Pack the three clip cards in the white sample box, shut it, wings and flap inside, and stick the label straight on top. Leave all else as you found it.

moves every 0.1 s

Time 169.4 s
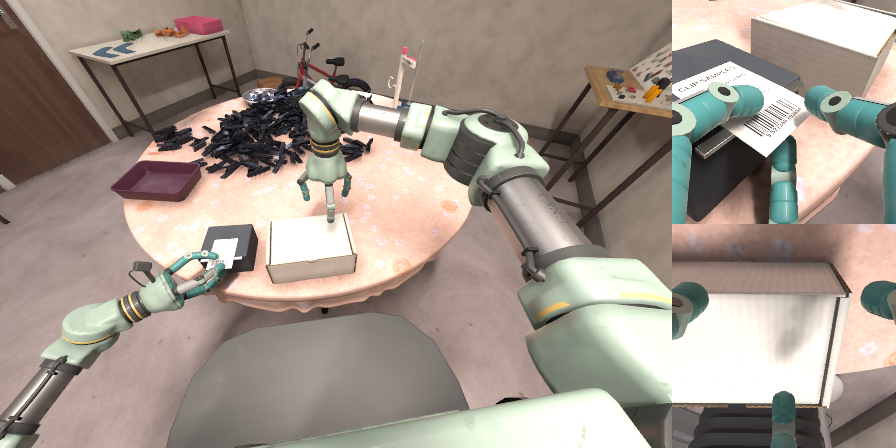C548 R492604365500600500593500464100t500442646i551529647m450529646e555547332 L426621328577508563555441441030t500523647i520489646m480488647e375610221 E492548

hold
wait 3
Rt500508500i493496500m508496500 Lt500495500i496502500m505503499
Rt500512500i490494500m511494500
Ri490494500m511494500 Lt500495500m505503500
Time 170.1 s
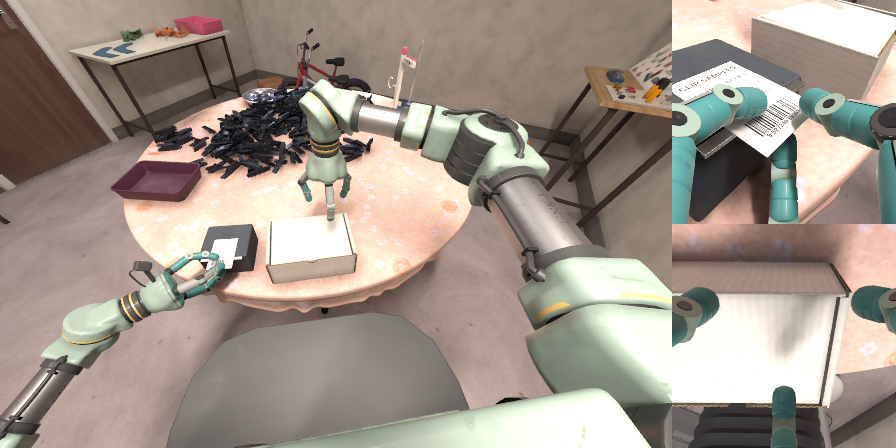C548 R492604365500600500593500464084t500451646i544525647m457525646e555547332 L426621328577508563555441441022t500519647i517490646m484490646e375610221 E492548

Rt500506500i490494500m511494500 Lt500495500i496502500m504502500
Rt500510500i490494500m510494500 Lt500495500i496502500m504502500
Rt500511500i490494500m510494500 Lt500495500i496502500m504503500
Rt500512500i489494500m510494500 Lt500495500i496502500m504503500
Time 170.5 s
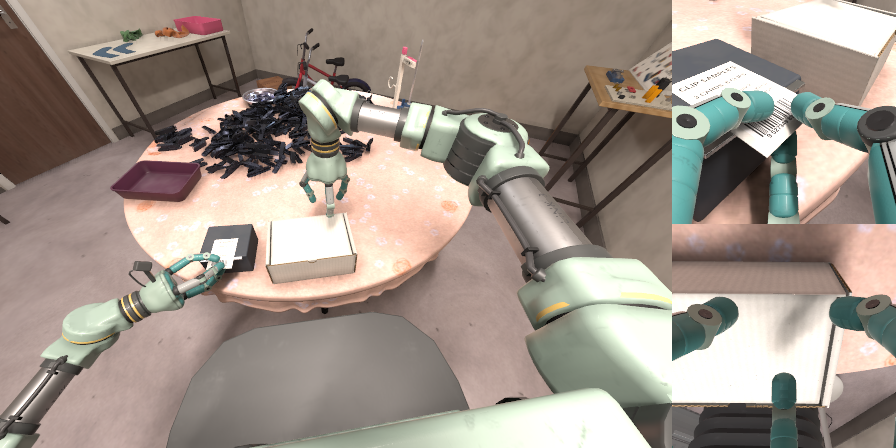C548 R492604365500600500593500464059t500462647i533519647m469518647e555547332 L426621328577508563555441441012t500513647i513492647m488493647e375610221 E492548

Rt500512500i489494500m510494500 Lt500495500i496502500m504503500
Rt500512500i489494500m510494500 Lt500495500i496503500m505503500
Rt500512500i489494500m510494500 Lt500495500i495503500m505502500
Rt500506500i495497500m504498500 Lt500495500i495503500m505503500
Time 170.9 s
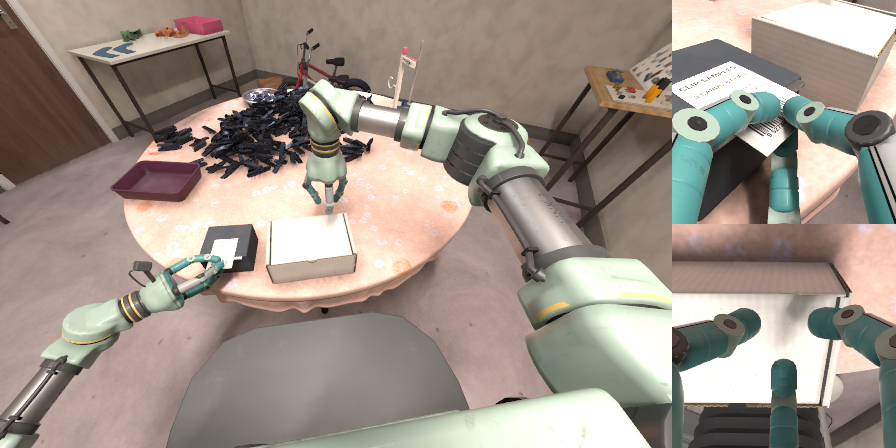C548 R492604365500600500593500464031t500477647i520512647m480511647e555547332 L426621328577508563555441441003t500508647i510495647m491495647e375610221 E492548

Rt500504499i494496498m506497498 Lt500500499i494502500m501500500
Rt500503500i497498500m503498500 Lt500498499i495502499m503501499
Rt500502499i497498499m503498499 Lt500495497i494502496m507504496
Rt500505499i494497498m505497498 Lt500491496i491504493m512507493
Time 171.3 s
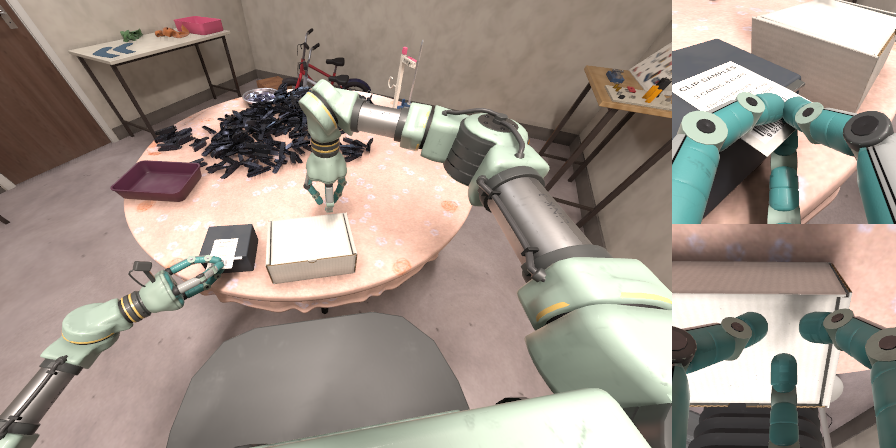C548 R492604365500600500593500464023t500480646i517510646m484509646e555547332 L426621328577508563555441441001t500507647i508497647m492495648e375610221 E492548

Rt500501500i499500500m501500500 Lt500492496i491503494m511506493
Rt500503500i496498499m503498499 Lt500493497m510506494
Rt500500501i501501501m499501502 Lt500494497
Rt500501500i498499500m501499500
Rt500499501i502501501m498501501
R501499499501496500500 L500495500497500500500
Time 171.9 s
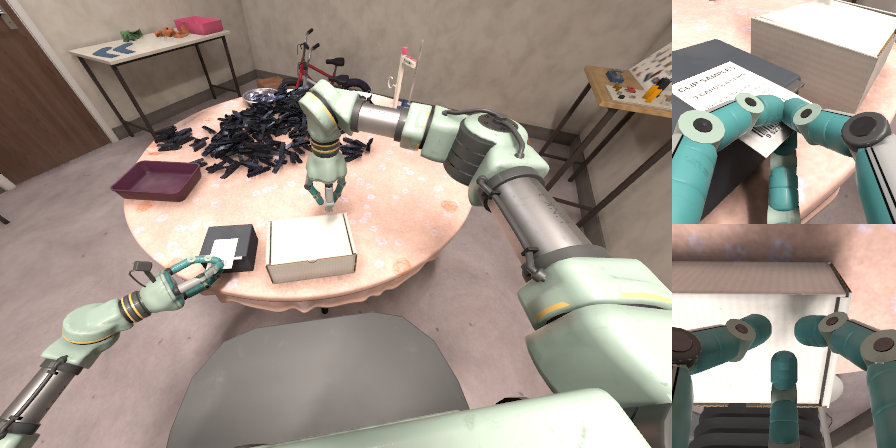C548 R492604365500600500593500464018t500482646i514508646m486508646e555547332 L427621328577508563555441441000t500506646i508497646m493495647e375610221 E492548

R500499498501489500500 L500488501490500499500
R500499498502483499500 L500480503483500498500
R500499499502480499500 L500476503479500498500
R500499499502479499500 L501473502479500498500t500493496i491505494m511507493
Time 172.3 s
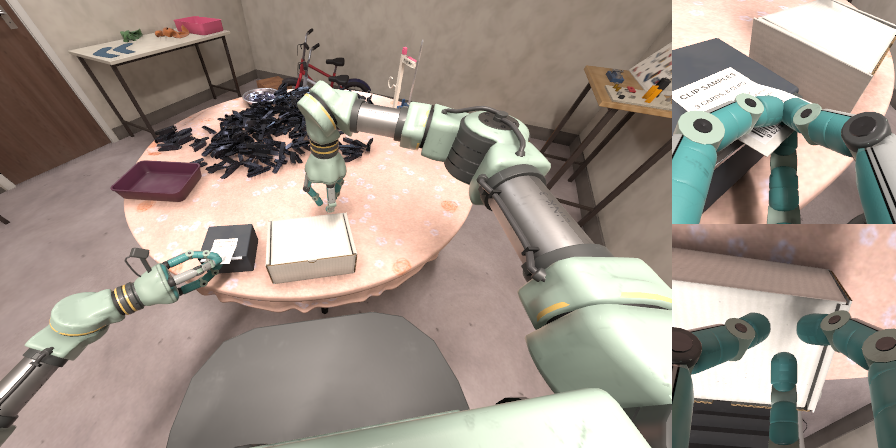C548 R492604365501600502598500479020t500481647i515509646m484509646e555546332 L426616329577517561553431451000t500506646i507496646m493495647e368601224 E492548

R501499499502478500500 L501467499479500498500t500494497i492504495m510506494
R501498498502478500500 L508465498481499499500i492504496m509506495
R501499498502478499500 L519467501483499499500
R500499498502479499500 L533475506488499499500
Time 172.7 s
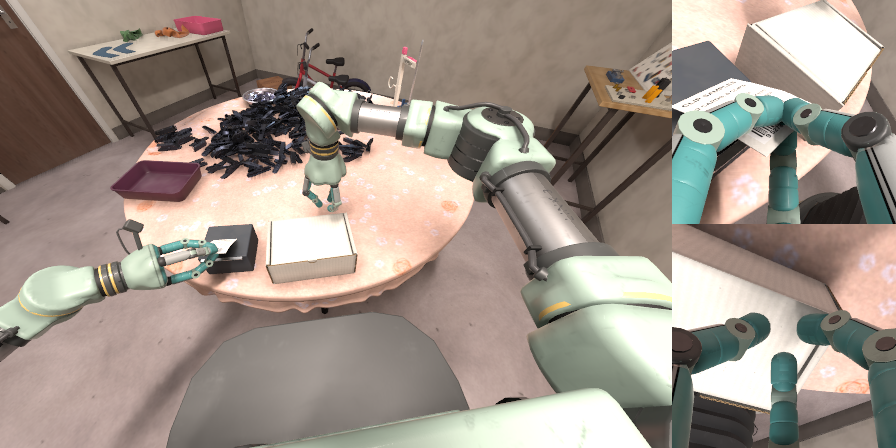C548 R492604365501600504600499506021t500482647i515509646m484509646e556544332 L429606329577530556553421469000t500506646i507496646m493495647e359585230 E492548

R500499499503479499500e499501500 L544484511493499499500
R500499499502479500500 L552490514497498499500
R501499499502479500500 L556493515
R501499498502478500500 L556493516499498500500
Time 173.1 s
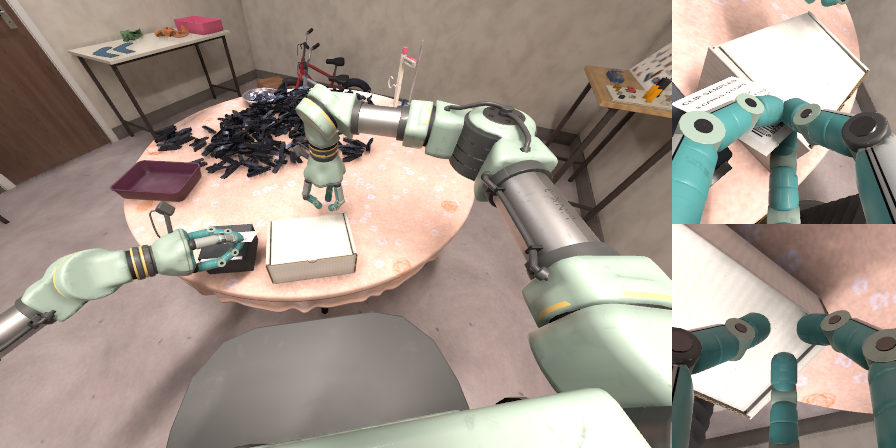C548 R492604365500600507595498531021t500482647i515509646m484509646e556544332 L445602334577533555552419475000t500506646i507496646m493495647e361587242 E492548

R500499498503478499500 L556494515499498500500t500493496i490505494m511507493
R500499498503479499500 L556494515499498500500t500494497i492504495m510506494
R500499498502479499500 L556495515499498500500m509506494
R500499498501483500500 L555494516499498500500
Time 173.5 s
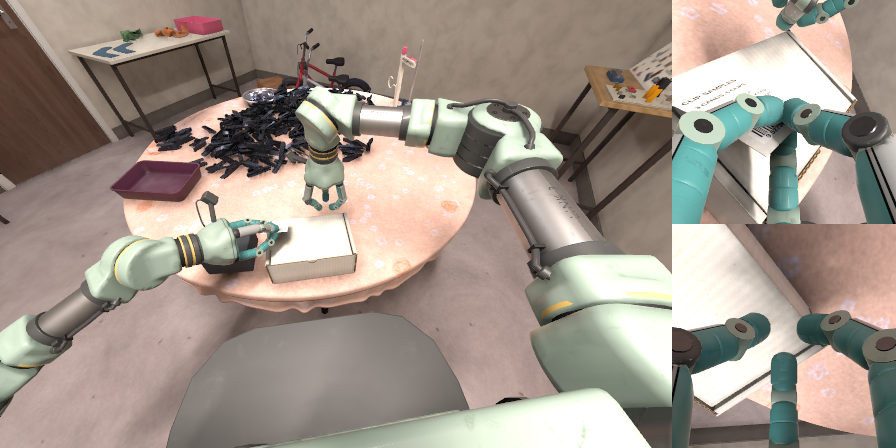C548 R491604365499600510584495554021t500482647i515509646m484509646e557542332 L464600339576533556553418477000t500506646i507496646m493495647e371597257 E492548

R501499499501489500500 L555495516499497500500
L545495513i492504496
L528496507
hold
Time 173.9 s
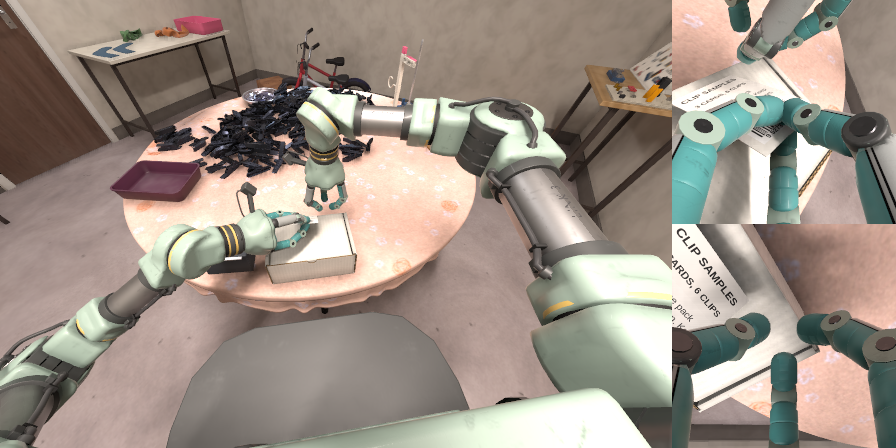C548 R491604364498599511578495562021t500482647i515509646m484509646e557542332 L480599344575533558553418479000t500506646i507496646m493495647e384605269 E492548

hold
hold
hold
hold
hold
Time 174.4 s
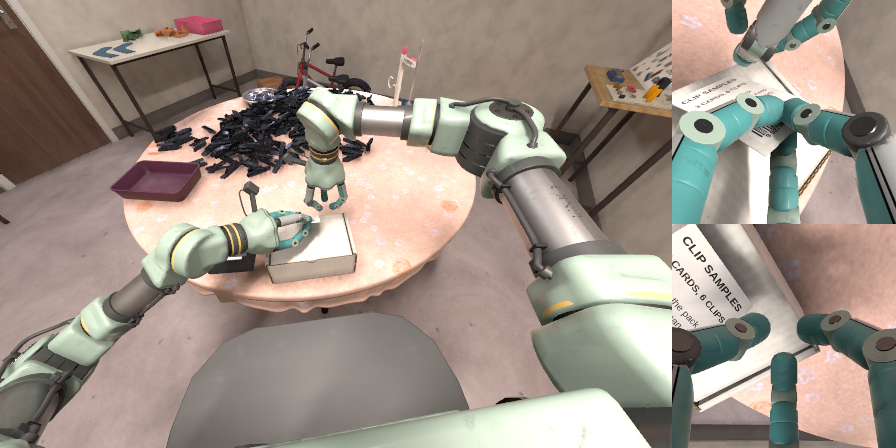C548 R491604364498599511578495562021t500482647i515509646m484509646e557542332 L480599344574533558553418479000t500506646i507496646m493495647e385605270 E492548

hold
L501499499
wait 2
R495501496 L500508498502500501500
R488504492 L500516496503499501500
R483507489 L500521494500499501500
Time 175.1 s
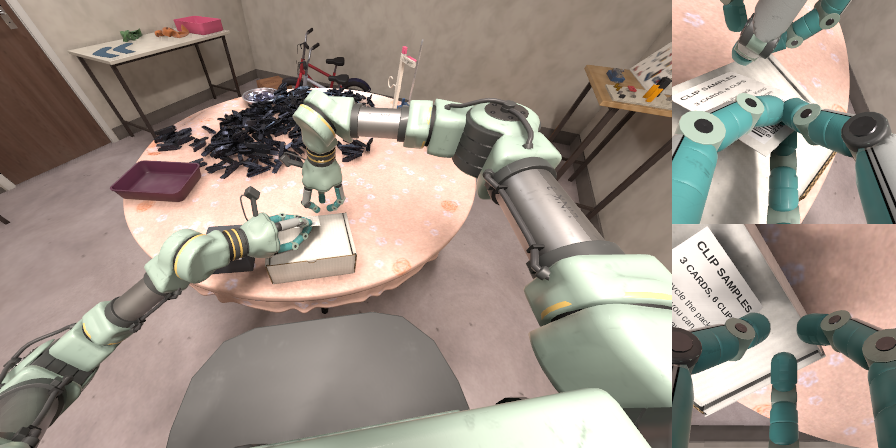C548 R489605363498599511578495562021t500482647i515509646m484509646e556542332 L480603343574533559554419478000t500506646i507496646m493495647e385606268 E492548

R482508488 L501518494496499500500
R483508489 L501514494491499499500
R484508489 L502512494488500499500
R485509488 L502511494491500499500
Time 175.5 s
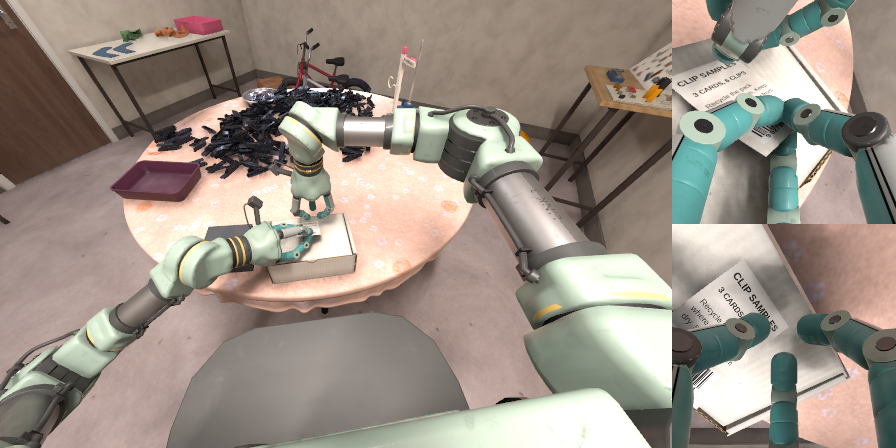C548 R483608360498599511578495562021t500482647i515509646m484509646e551544332 L480608341574538556553416487000t500506646i507496646m493495647e386608266 E492548

R488511487 L501511495
R492513488 L501508496
R497513492
R500512496
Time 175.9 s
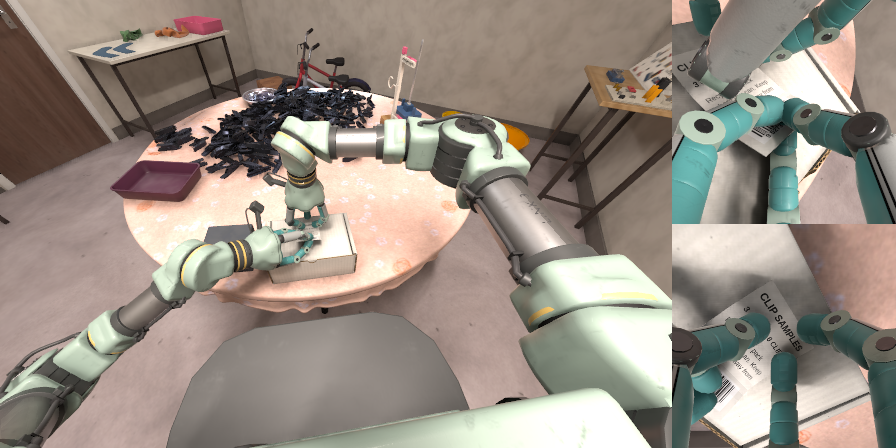C548 R480613356498599511578495562021t500482647i515509646m484509646e549547332 L480611340574539555553416488000t500506646i507496646m493495647e386609265 E492548

R502510498
hold
hold
R502504499
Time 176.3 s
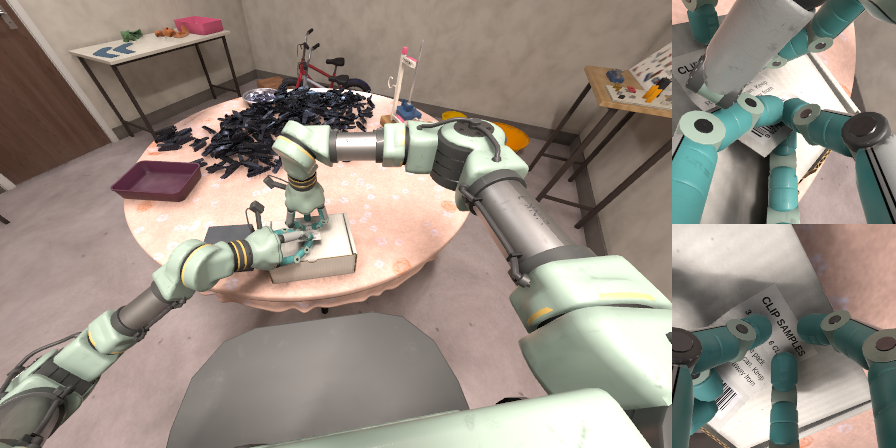C548 R479614356498599511578495562020t500483646i515509646m485509646e549549333 L480611341574539555553416488000t500506646i507496647m493495647e386609265 E492548

Rm500500501
hold
Lt500496498i494503497m507505496
Lt500499499i498501499m502502499
Lt500501500i501500500m499500500
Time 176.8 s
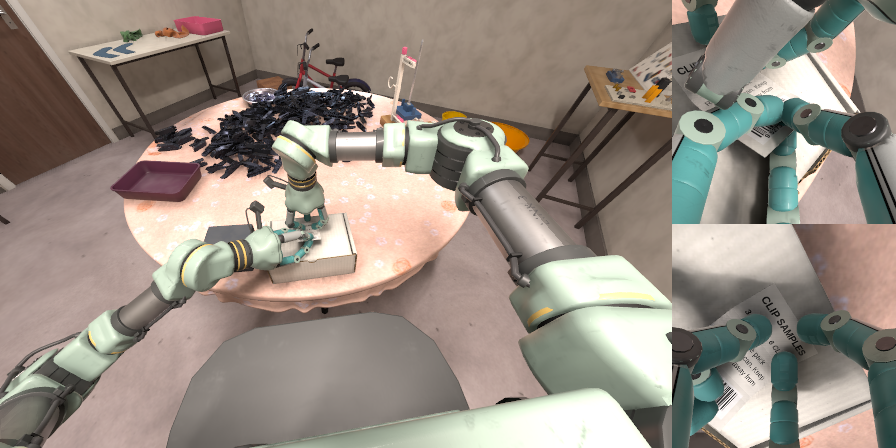C548 R479614356498599511578495562019t500483646i515509646m485509646e549549333 L480611341574539555553416488000t500506646i508496647m493495647e386609265 E492548

Rm499500501 Lt500502500i502499500m498499500
Rt500498501 Lt500503500i503498500m497498500
Lt500504500i504498500m496498500
Lt500506500i504497500m494498499
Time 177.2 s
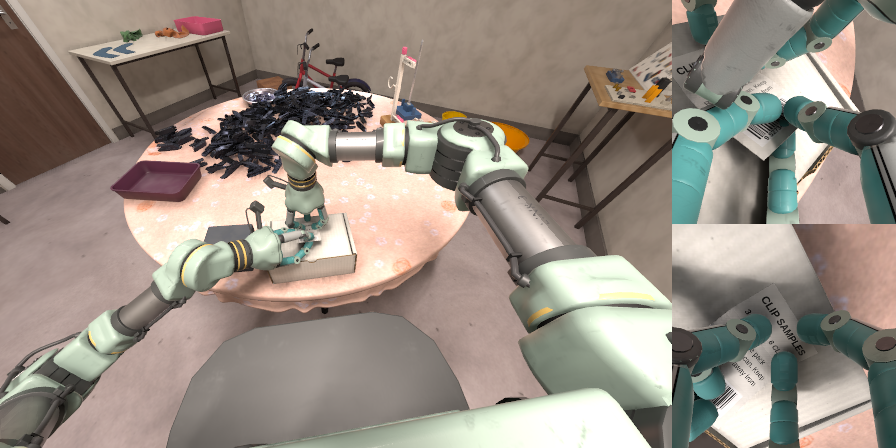C548 R479614356498599511578495562020t500482646i515509646m485509646e548549333 L480611341574539555553416488006t500509646i511495647m490493647e386609265 E492548

Lt500505500m494499499
hold
Lt500502500
L501500497m496500500
